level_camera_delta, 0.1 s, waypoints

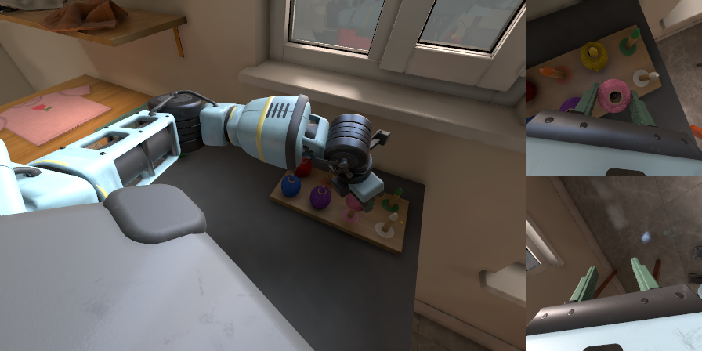R 393 609 -224, 34 87 34, -64 48 -60, 60. L 223 425 342, 40 90 17, 41 -1 -91, 52. Base. Head 46 46. Camera 1263, 0 72 70, 100 0 0

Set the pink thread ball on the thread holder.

R499500500500500500500 L500506500500500500497 B500500500 E498501
